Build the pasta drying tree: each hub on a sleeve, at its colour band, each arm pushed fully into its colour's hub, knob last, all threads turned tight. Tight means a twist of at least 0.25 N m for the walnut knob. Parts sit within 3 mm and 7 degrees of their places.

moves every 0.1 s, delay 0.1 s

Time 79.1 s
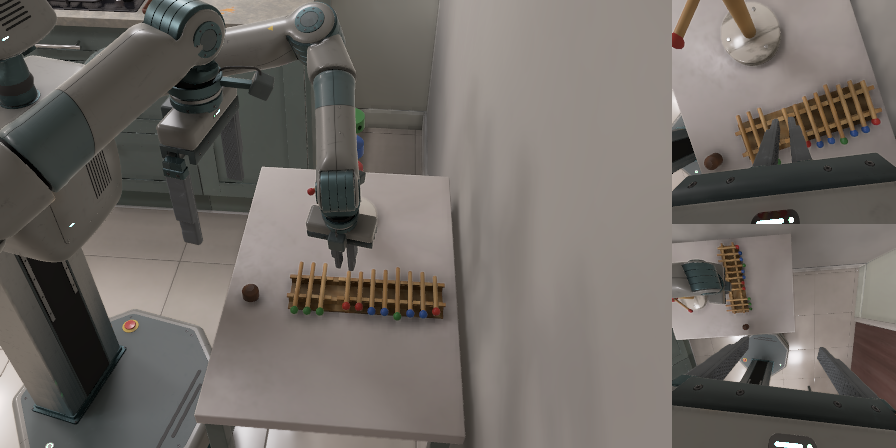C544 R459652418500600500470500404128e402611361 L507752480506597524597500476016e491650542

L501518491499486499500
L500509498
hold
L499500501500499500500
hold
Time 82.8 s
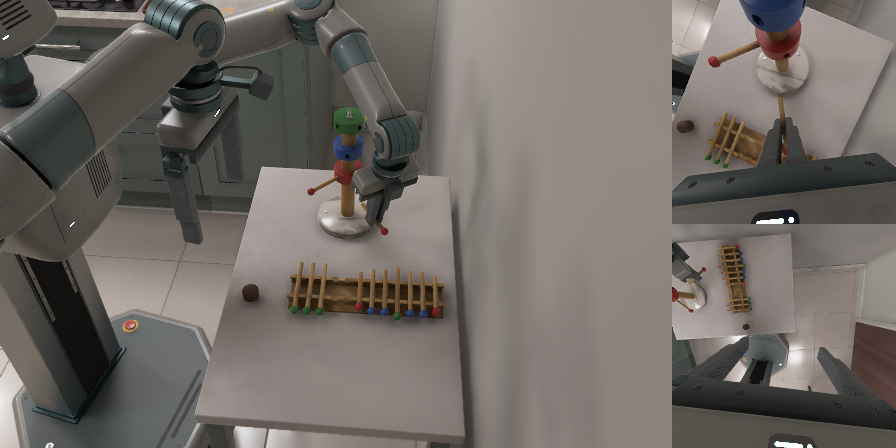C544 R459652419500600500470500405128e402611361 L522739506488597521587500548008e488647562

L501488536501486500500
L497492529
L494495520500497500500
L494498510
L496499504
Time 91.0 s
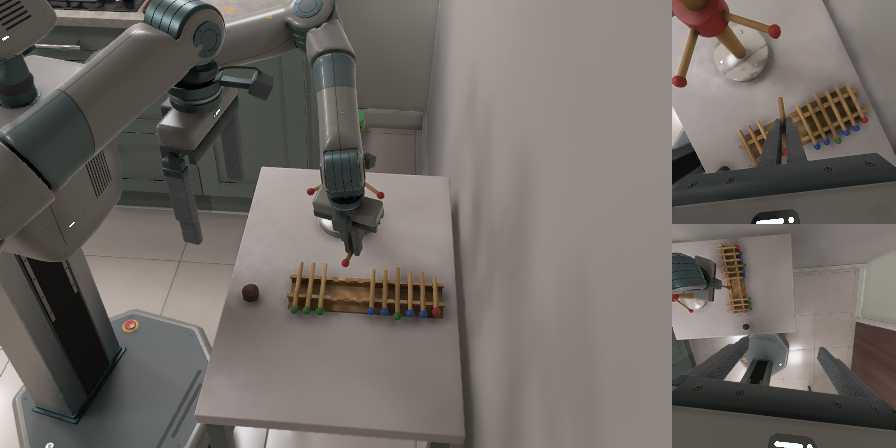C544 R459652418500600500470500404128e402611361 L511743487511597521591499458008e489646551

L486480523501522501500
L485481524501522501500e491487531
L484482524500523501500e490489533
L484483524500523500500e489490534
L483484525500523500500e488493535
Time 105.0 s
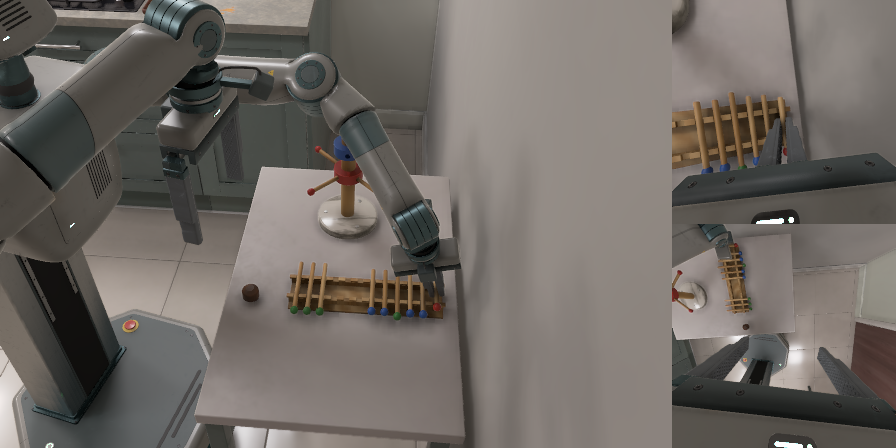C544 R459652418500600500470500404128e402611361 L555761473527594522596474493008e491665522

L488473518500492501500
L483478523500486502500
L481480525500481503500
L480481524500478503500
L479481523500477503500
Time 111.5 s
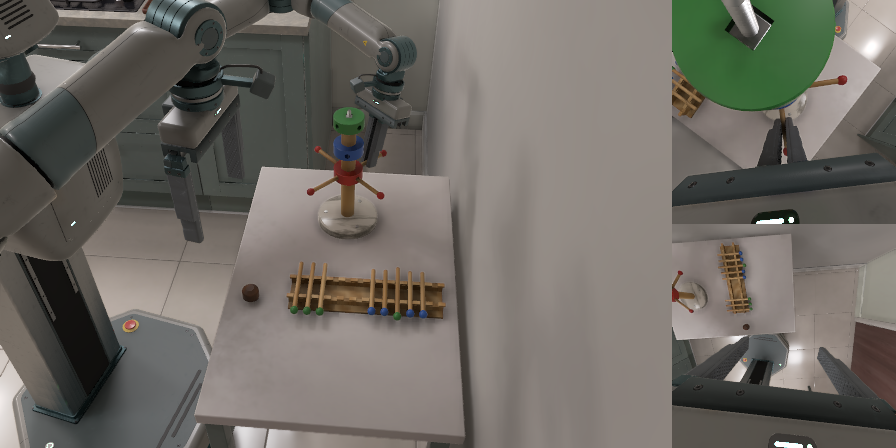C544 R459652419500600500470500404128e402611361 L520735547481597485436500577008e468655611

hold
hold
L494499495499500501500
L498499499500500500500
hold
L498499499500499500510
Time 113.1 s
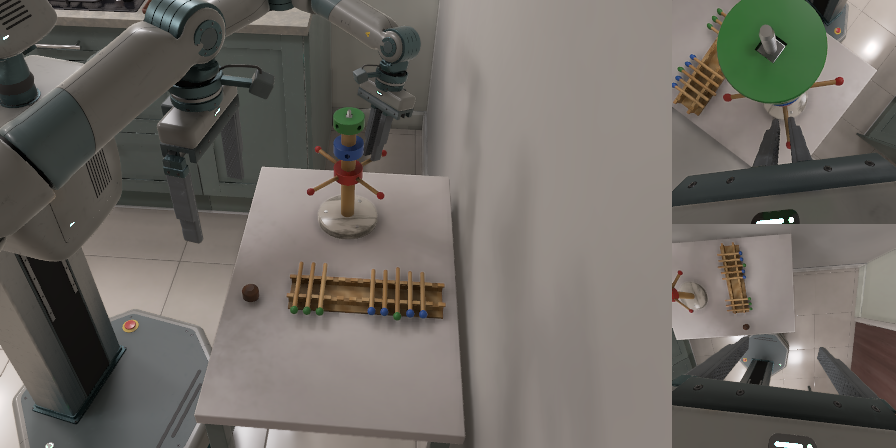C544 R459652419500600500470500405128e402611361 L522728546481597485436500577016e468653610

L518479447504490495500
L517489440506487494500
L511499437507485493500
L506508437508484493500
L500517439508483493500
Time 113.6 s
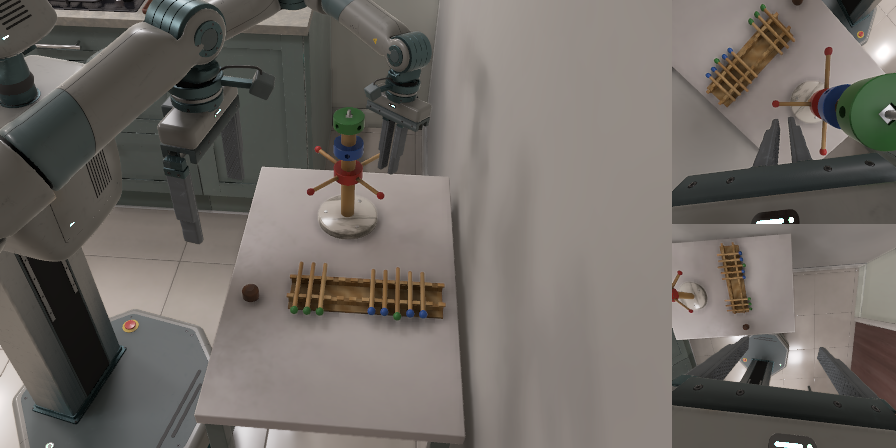C544 R459652419500600500470500405128e402611361 L530722523491599490423500564016e477644593

L496523441508483494500e519491443
L491529444508484494500e518494440
L488532447508484495500e516497438
L486536450509484495500
L485538452509483496500
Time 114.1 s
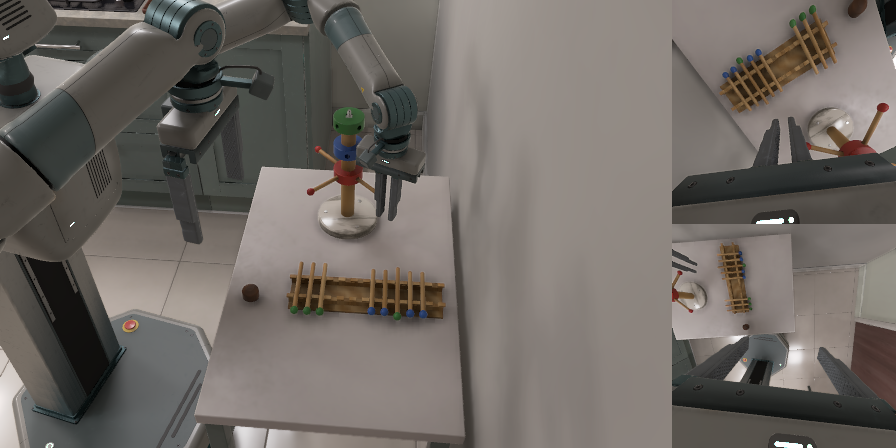C544 R459652419500600500470500405128e402611361 L527734498500600502410499544016e485640569

L485540453509484496500
L485541456509484497500
L488539462509484497500
L491536471509484497500
L494528483508486498500
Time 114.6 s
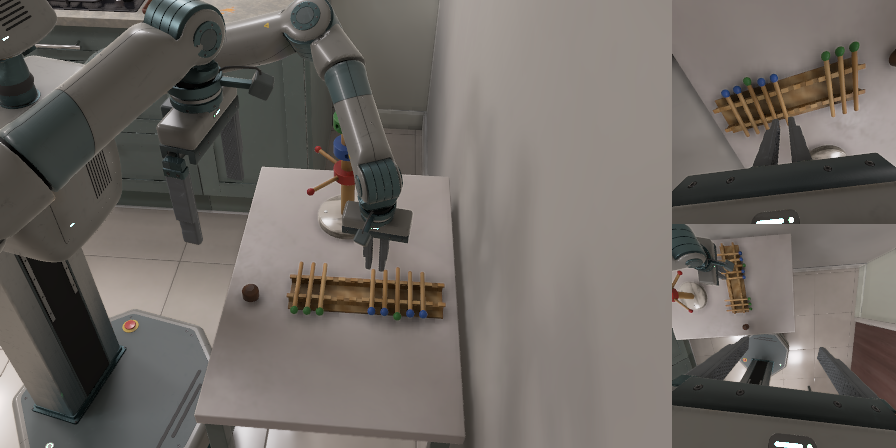C544 R459652418500600500470500404128e402611362 L522751478503599517402499520016e489645540

L496519492506490498500
L499510498503494499500
hold
hold
hold
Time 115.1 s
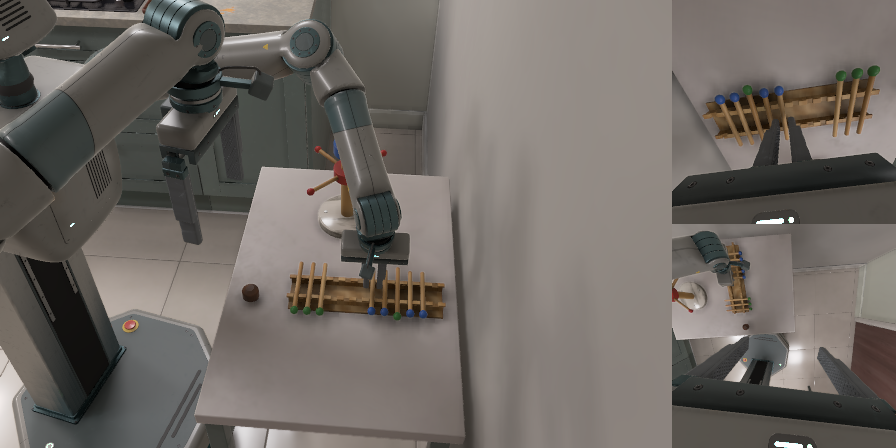C544 R459652418500600500470500404128e402611361 L521758475502597524400500508016e489651527

hold
hold
hold
L499499502
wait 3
L500503501
L500507501
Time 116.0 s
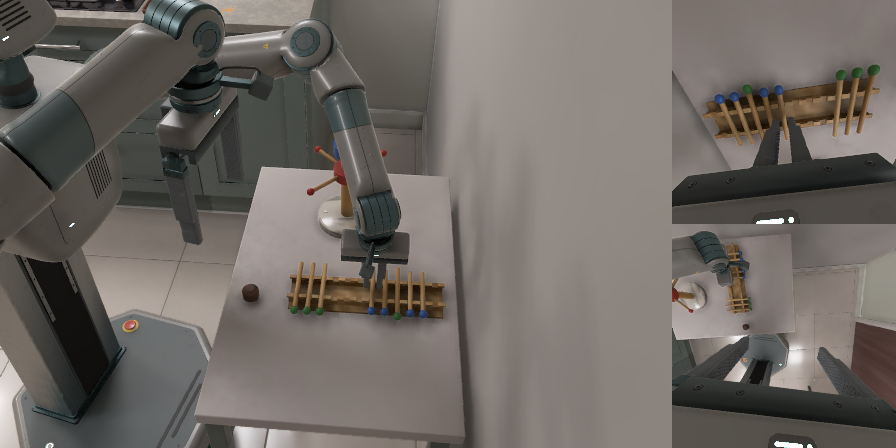C544 R459652418500600500470500405128e402611361 L521758475502597524400500508016e489651528

L500513501501500500500
L499517500
L499517500
L499513501
L500507501
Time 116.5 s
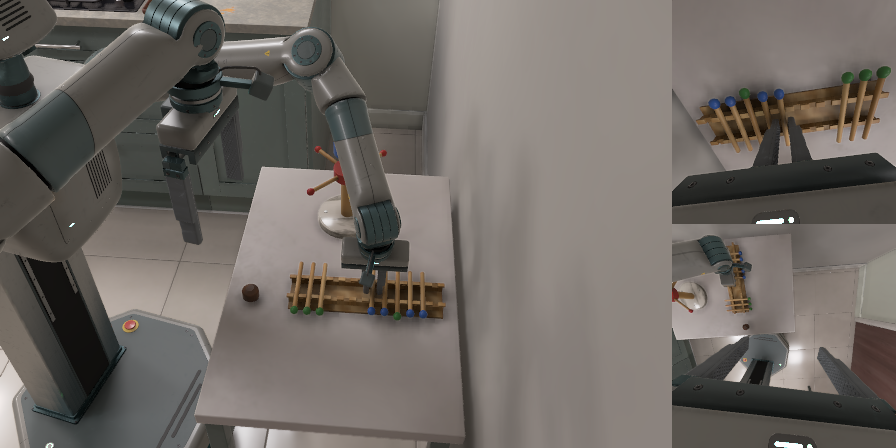C544 R459652418500600500470500405128e402611361 L521764475502597525400500508016e490655526

hold
L499500501
L499499501500500500484
hold
hold
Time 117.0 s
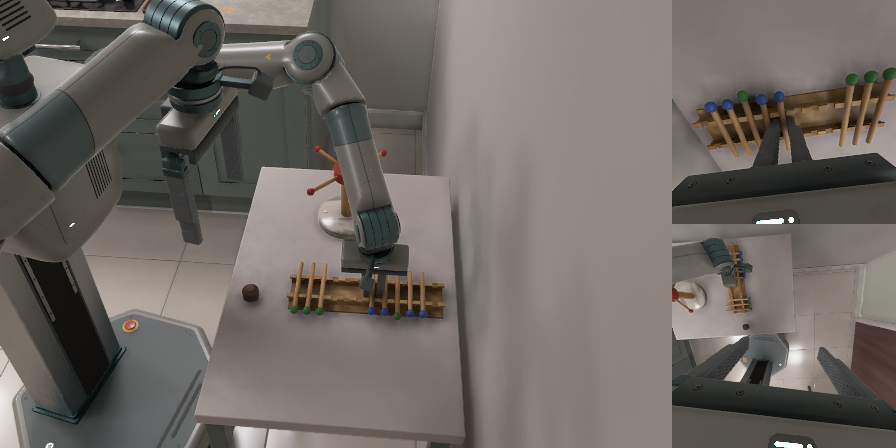C544 R459652418500600500470500404128e402611361 L521766475502597525400500508016e490656526

hold
L499498501
L499493501
L499487501
L500479502
L501474505499501500500
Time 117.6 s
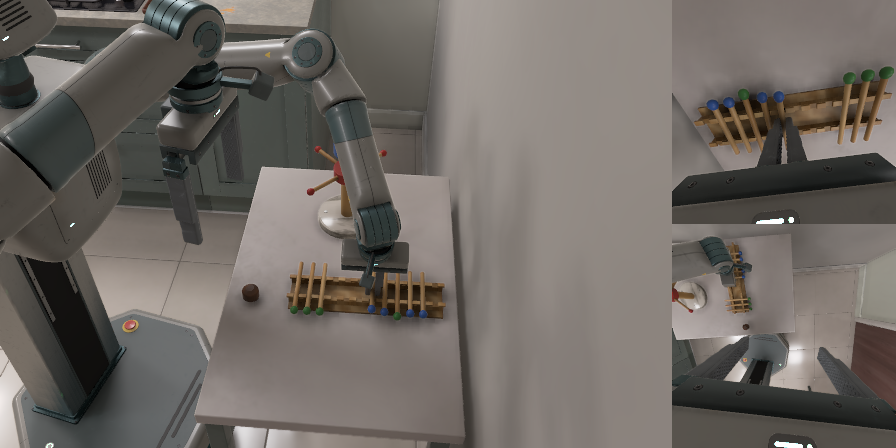C544 R459652418500600500470500405128e402611361 L521764475502597525400500508008e490655526

L503472509499504500500
L504473514500508500500
L506475517500514500500
L507477519501519500500
L508478520500522500500e501493527
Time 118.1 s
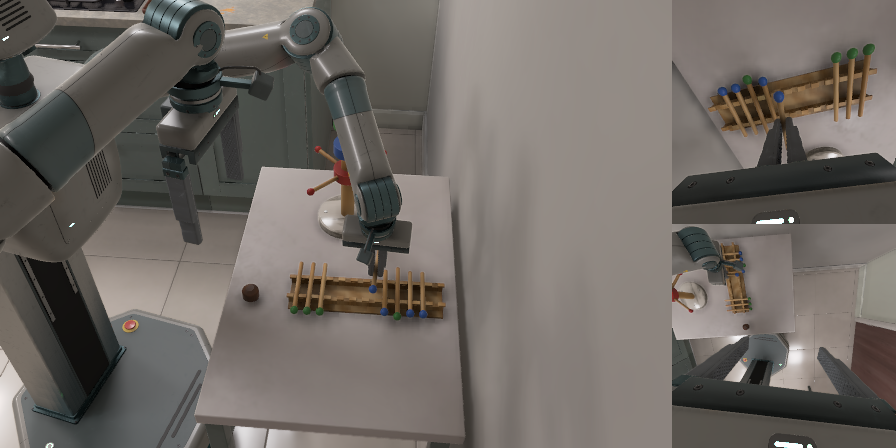C544 R459652418500600500470500404128e402611361 L523752480505597524402500519008e489648532

L508479520500523501500e501497531
L509479521500524500500e500496532
L509480522500524500500
L509481522500524500500
L509482522500523500500
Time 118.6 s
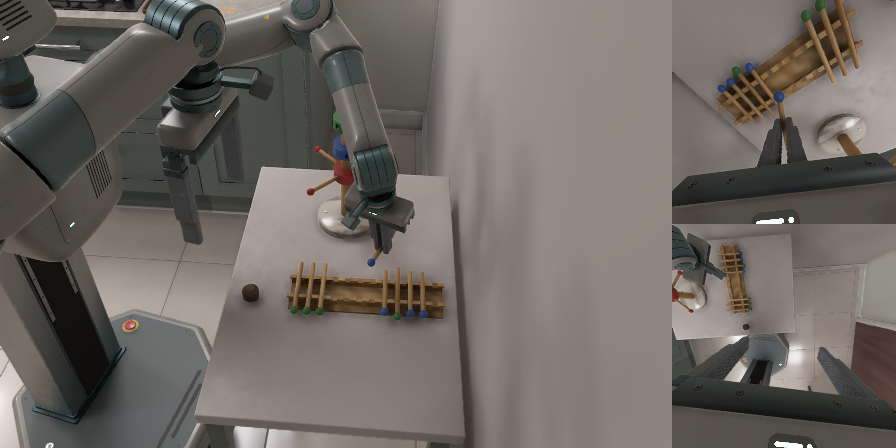C544 R459652418500600500470500405128e402611361 L527744489513597521415500552008e489644546

L508482522500523500500
L508483522500523500500
L508483523500523500500
L508483523500523500500
L507484523500523500500
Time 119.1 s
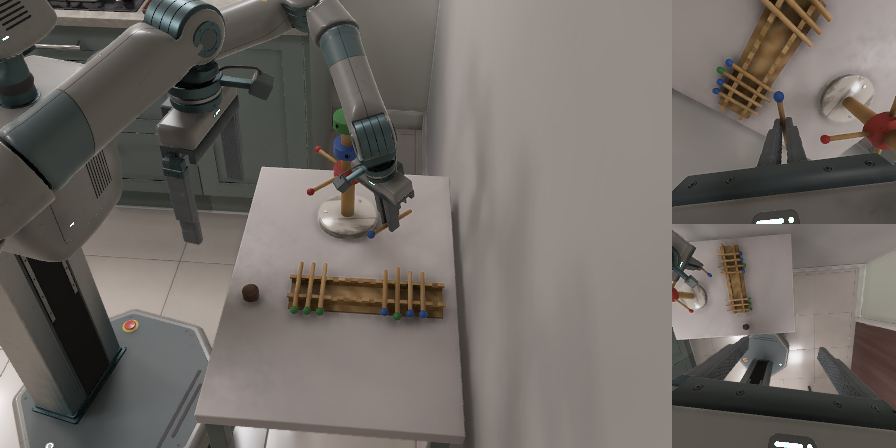C544 R459652418500600500470500404128e402611361 L531736499519597515438500579008e487640560

L507484523500524500500
L507485524500524500500
L507486524500523500500
L506486525500523500500e490499530
L506486524500523500500
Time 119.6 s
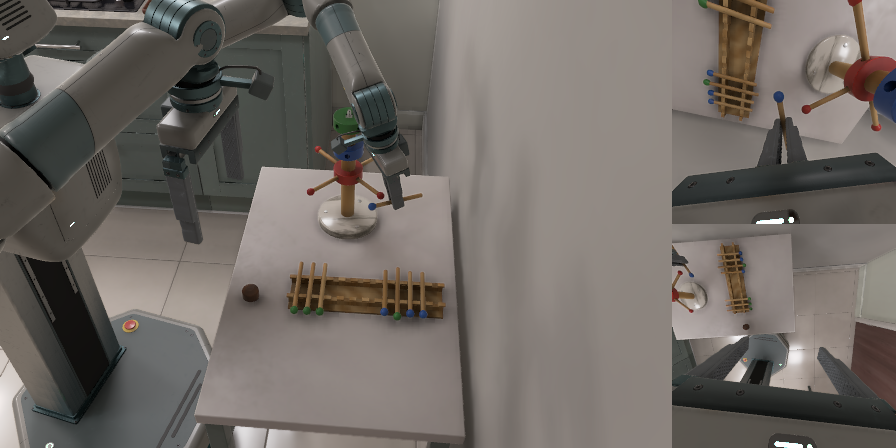C544 R459652419500600500470500404128e402611361 L535730509523597507470500595008e483639575

L505487525500524500500
L504488525501524500500
L504488526500523500500
L503488525500523500500
L502489526500523500500
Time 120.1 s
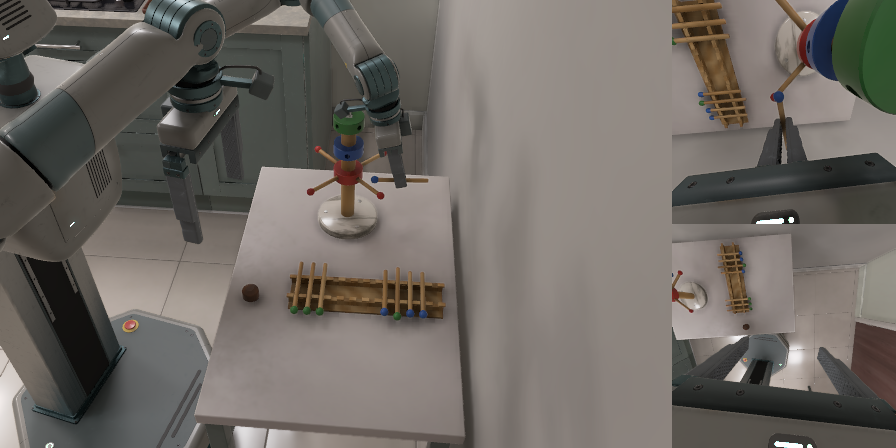C544 R459652419500600500470500404128e402611361 L537725520524597499505500600008e477640589

L501489526500524500500
L499490526500524500500
L499490526500524500500
L497491526500523500500e486507524
L496492527500523500500
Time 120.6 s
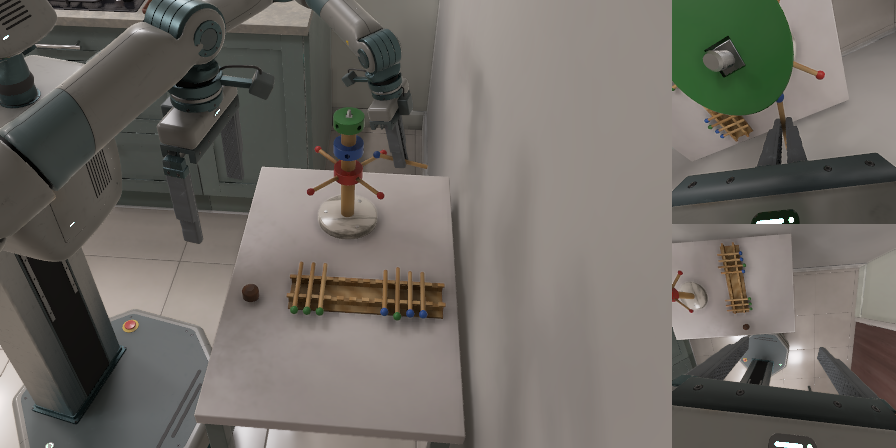C544 R459652419500600500470500404128e402611361 L538721531522597490540500592008e471644603

L494493527501523500500
L493493527501524500500
L492493527501524500500
L491494526500524500500
L488495526500523500500
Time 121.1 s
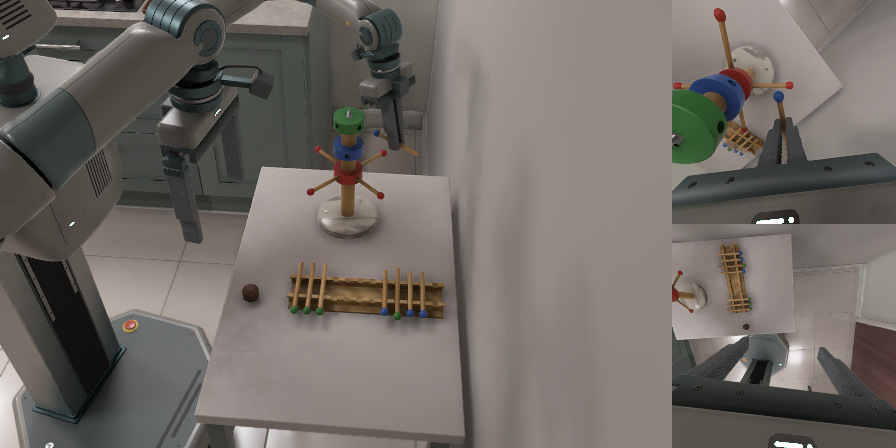C544 R459652419500600500470500404128e402611361 L535718543517597484570500572008e464648613

L486496526500523501500
L484496525500523501500
L483496524500524500500
L481497523500524500500e486508515
L480498522500524500500e486506514
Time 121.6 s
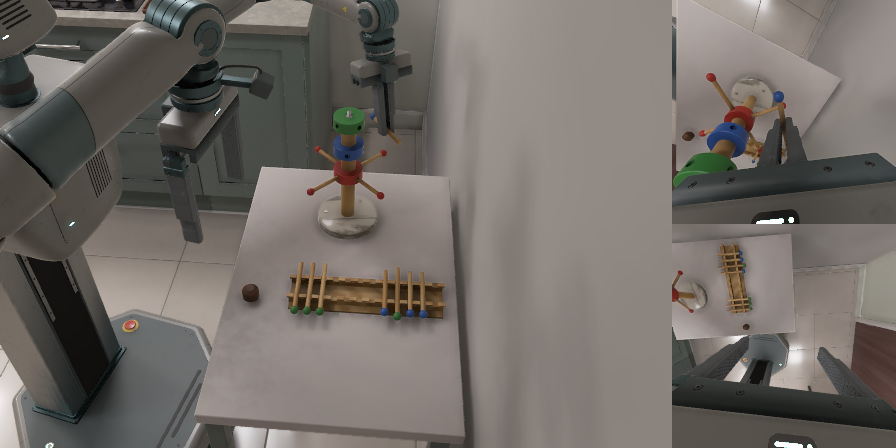C544 R459652419500600500470500404128e402611361 L530717554510597478590500543008e457653622

L478498520500523500500
L476499519501523500500
L474499517501523500500
L472499514501523501500
L471499508500520501500
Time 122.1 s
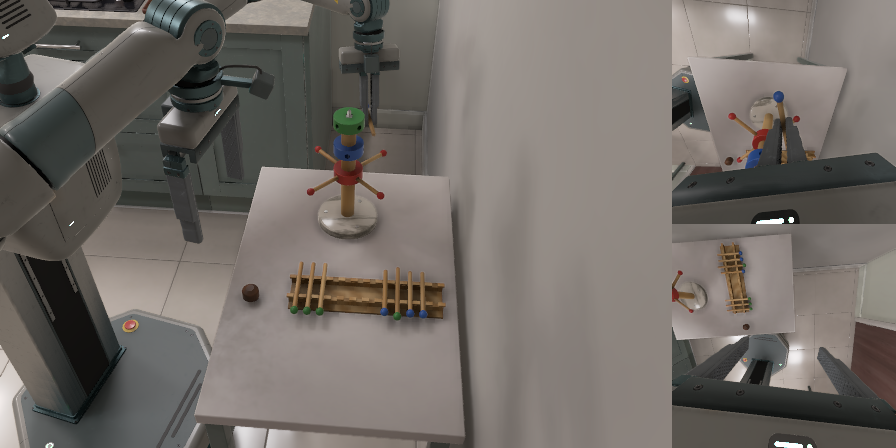C544 R459652419500600500470500404128e402611361 L520717563503597476600499509008e450657629

L472499501500516501500
L478499494
L486499489500504500500
L493499490
hold
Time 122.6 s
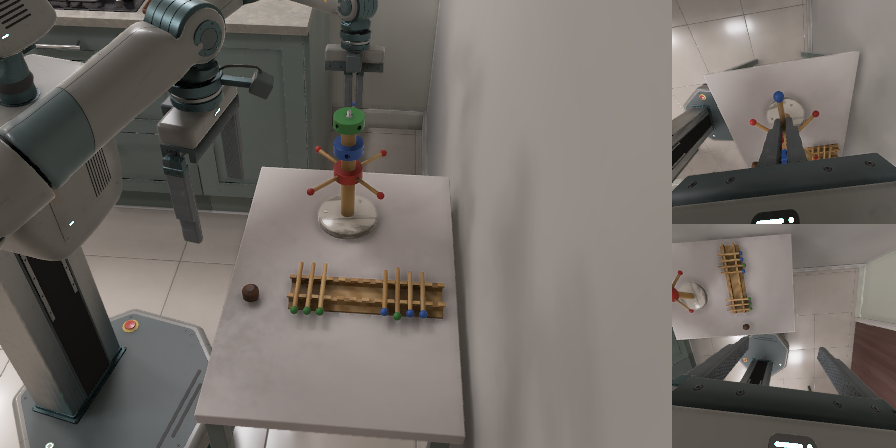C544 R459652419500600500470500405128e402611361 L511717563498597476600500491008e446659632

hold
hold
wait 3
L499498498
hold
hold
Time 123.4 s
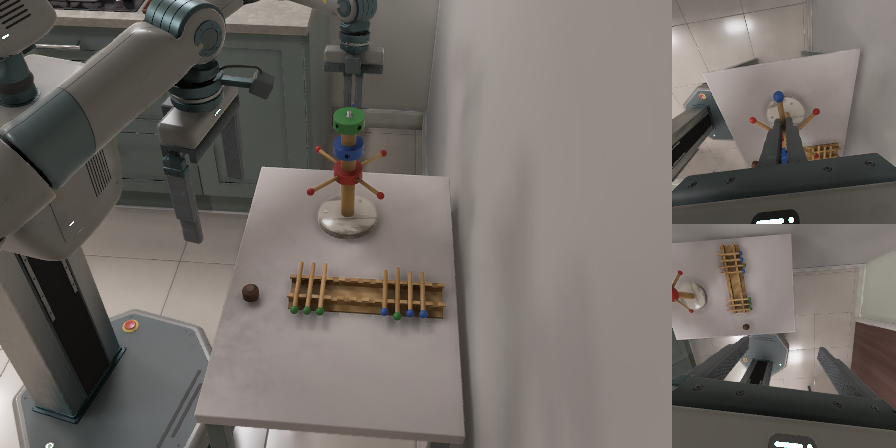C544 R459652419500600500470500404128e402611361 L511717562498597476600500492008e447659632

hold
L498500498
L497500496
L497500494
L498499493499501500500
L498499492498501500500
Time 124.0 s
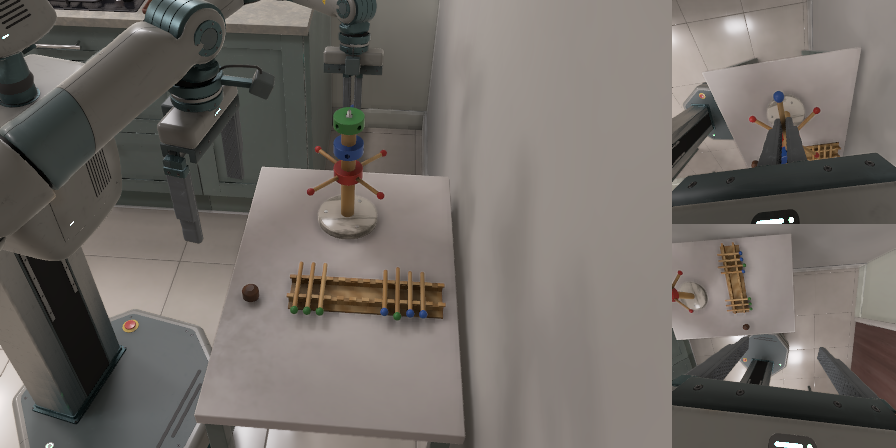C544 R459652419500600500470500404128e402611361 L510717561498597476600500492008e447659632

L498498490
L498498488498500500500
L497498485
L497498483
L496497481e506494494
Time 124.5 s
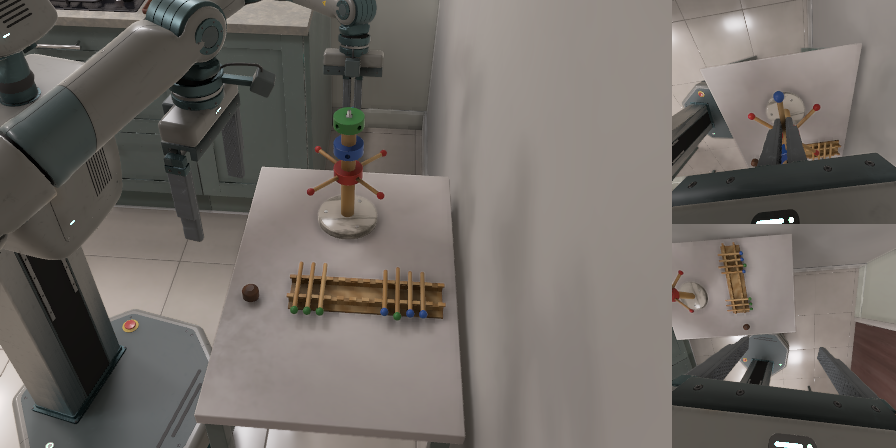C544 R459652420500600500470500404128e402611361 L510718559498597475600500491008e448659631

L496497481498501500500e505494495
L496497481497501500500
hold
L497497487
hold
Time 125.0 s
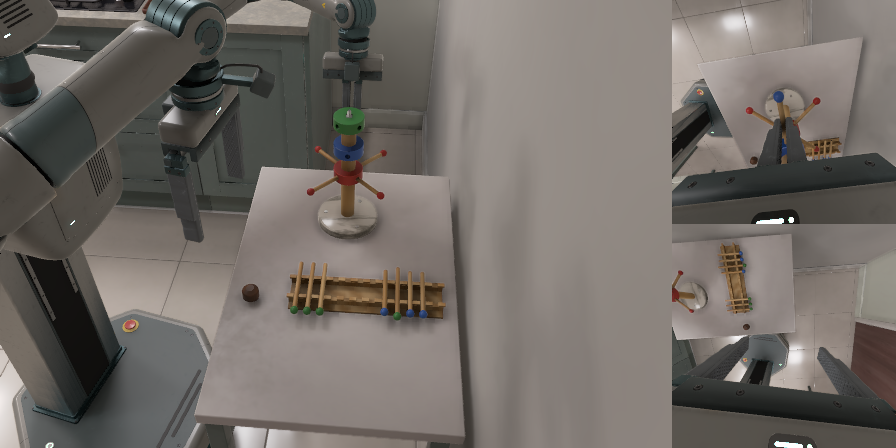C544 R459652419500600500470500404128e402611361 L510718555498597475600500491008e450657629

hold
L497498494499501500500
L498498499500500500500
L498499500
L498499499500500500510
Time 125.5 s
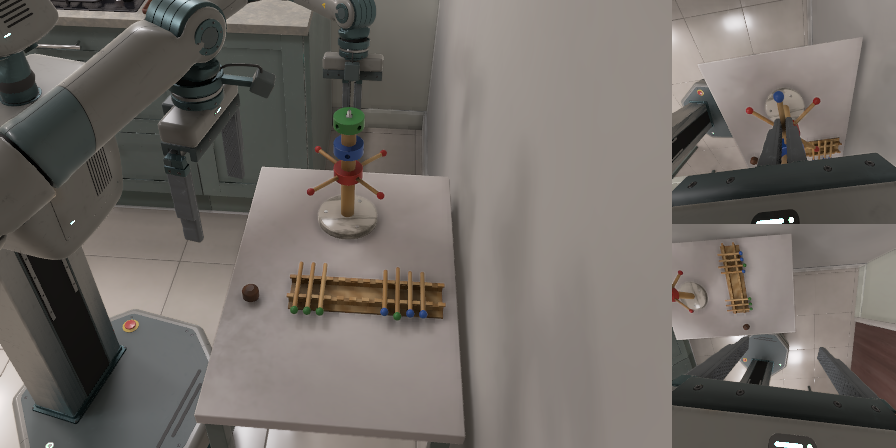C544 R459652419500600500470500405128e402611361 L510717555498597476600500491008e450657629

L498499498500500500508
L499499500
L499494503
L500487503
L505478502
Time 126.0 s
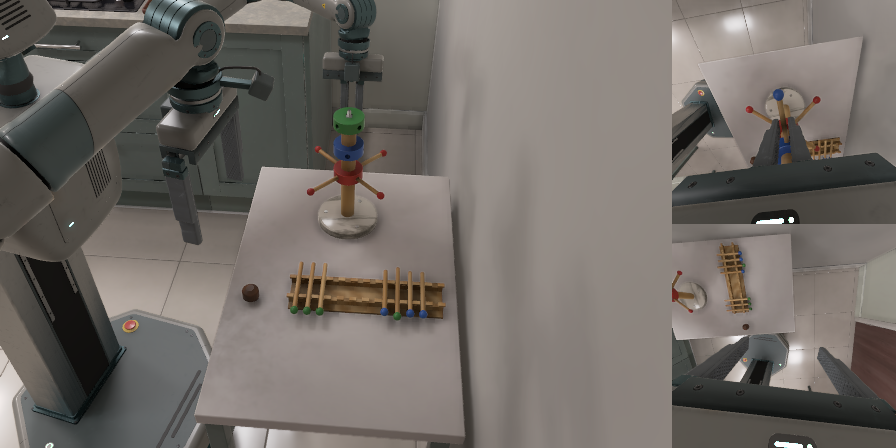C544 R459652418500600500470500405128e402611361 L510717555497597476600500491016e450657629

L512473498
L526477487502500499500
L538485475503500499500e535476463
L543499461506500499500e544474450
L539509452508500499500
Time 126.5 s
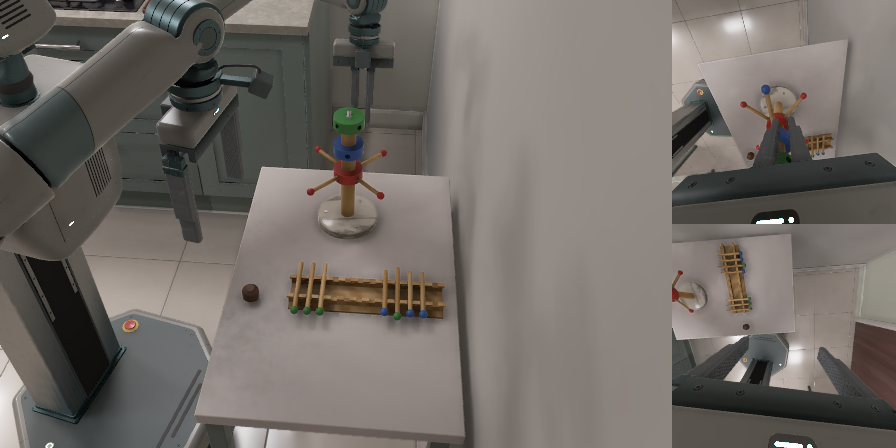C544 R459652419500600500470500405128e402611361 L516709553498597476600500491016e455652623

L529519445509500499500
L519524442509500498500
L510529440509500498500
L503530440509500498500e533496441
L499532440508500498500e530497440
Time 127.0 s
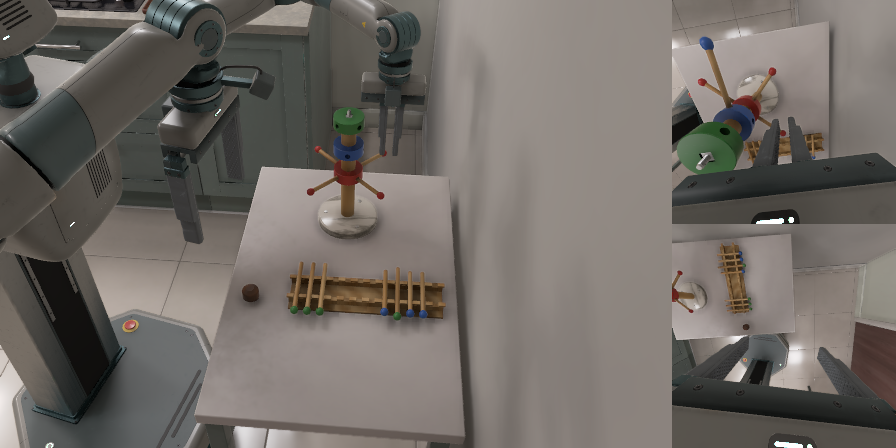C544 R459652419500600500470500404128e402611362 L531716529498599490600501491016e474645599

L496532441508500499500
L495534441508500499500
L494534442509500499500
L493536443509500498500
L493537444508500498500
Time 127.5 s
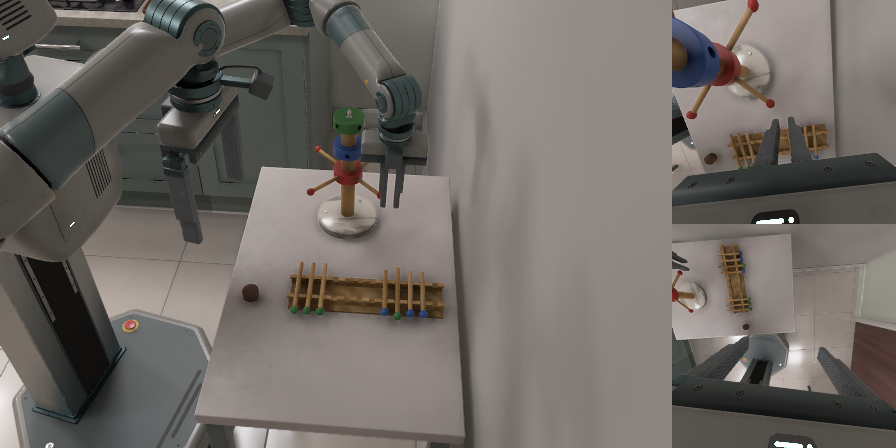C544 R459652419500600500470500405128e402611361 L530731504499600503600501491016e486645572

L494539446508500498500e513518429
L495540449508499499500
L496540456509500499500
L497538465508500499500
L498531479507500498500
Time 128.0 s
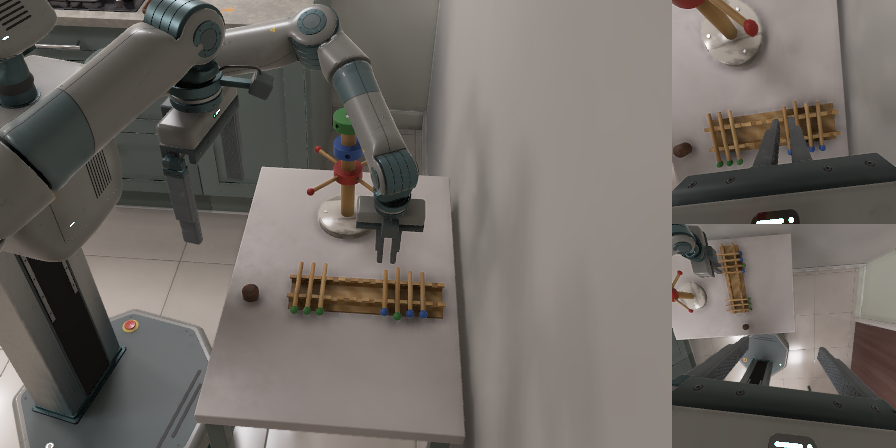C544 R459652418500600500470500404128e402611361 L528749480501599517600501492016e491653541

L499522490505500498500
L499511497
L499504500
L499500501500500500500
hold
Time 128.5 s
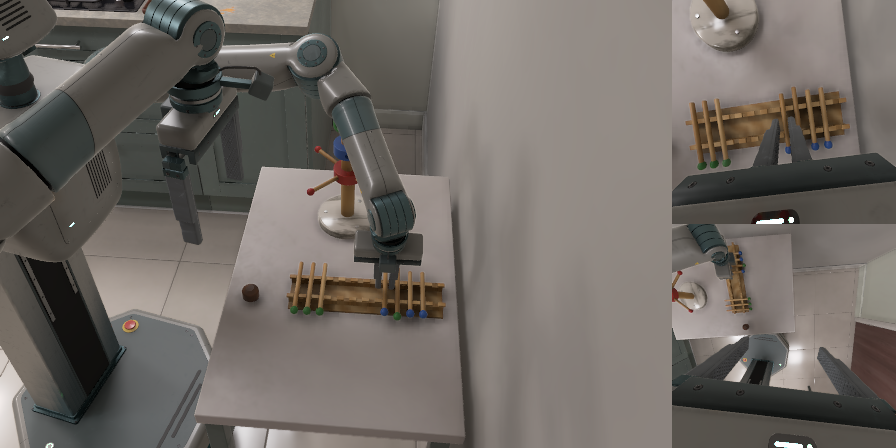C544 R459652418500600500470500404128e402611361 L527758475502597524600500492016e491660530

hold
hold
hold
L500499501
L500499502
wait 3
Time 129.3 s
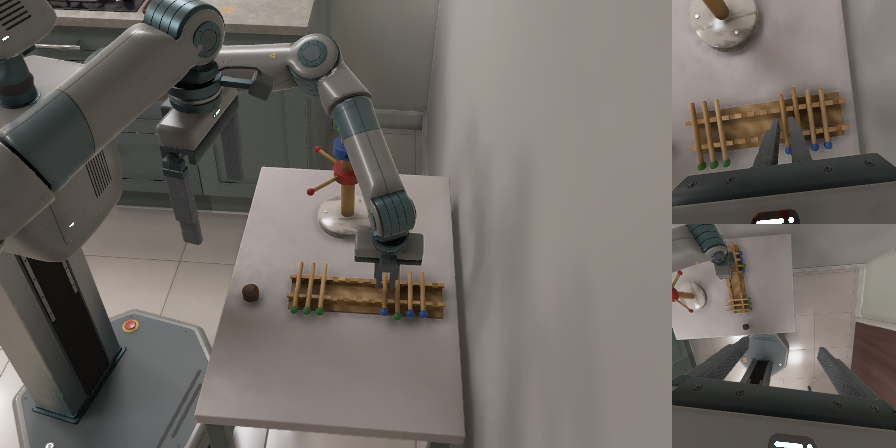C544 R459652418500600500470500405128e402611361 L527758475502597524600500492016e492660530

L499503501
L500507500
L500514500
L500517500
L499517501
L498513501
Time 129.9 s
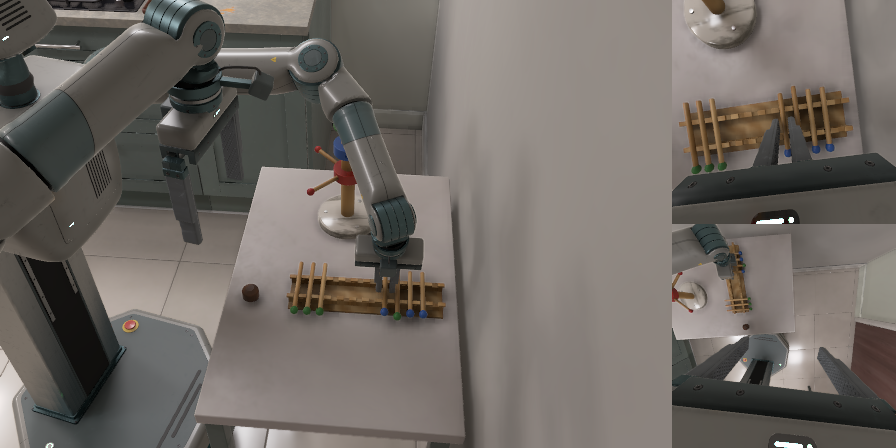C544 R459652418500600500470500404128e402611361 L528762475502597524600500492016e492663529

hold
hold
hold
L500499501500499500484
hold
